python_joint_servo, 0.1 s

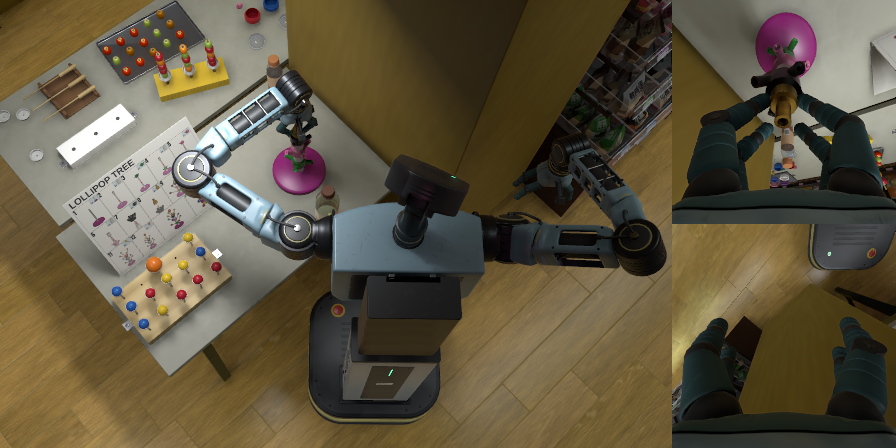R joints 33 131 -38 139 115 -67 -71, 276 -385 242, 0 0 -100, 0 100 0, 112, tips 19 -66 131, 19 66 131, -19 66 131, -19 -66 131. L joints 95 65 -86 117 -92 92 155, 451 256 249, 14 1 -99, -23 97 -2, 25, tips 19 20 131, 19 -21 131, -19 -20 131, -19 20 131. Torso joints 637. Base. Camera -493 187 1897, 37 -2 -93, 1 -100 3
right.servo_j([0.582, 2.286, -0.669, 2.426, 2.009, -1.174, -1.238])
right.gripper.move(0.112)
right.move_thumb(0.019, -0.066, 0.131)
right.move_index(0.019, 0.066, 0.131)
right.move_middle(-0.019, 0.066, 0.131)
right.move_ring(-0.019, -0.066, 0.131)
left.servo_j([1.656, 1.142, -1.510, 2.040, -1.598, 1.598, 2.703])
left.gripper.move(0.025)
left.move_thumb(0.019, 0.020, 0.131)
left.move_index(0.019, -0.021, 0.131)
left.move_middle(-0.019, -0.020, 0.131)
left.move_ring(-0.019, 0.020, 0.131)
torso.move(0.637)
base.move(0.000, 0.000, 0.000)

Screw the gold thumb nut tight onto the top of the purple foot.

right.servo_j([0.580, 2.285, -0.667, 2.425, 2.009, -1.174, -1.237])
left.servo_j([1.653, 1.135, -1.511, 2.035, -1.608, 1.611, 2.816])
left.gripper.move(0.009)
left.move_thumb(0.019, 0.013, 0.128)
left.move_index(0.019, -0.007, 0.126)
left.move_middle(-0.019, -0.007, 0.126)
left.move_ring(-0.019, 0.007, 0.126)
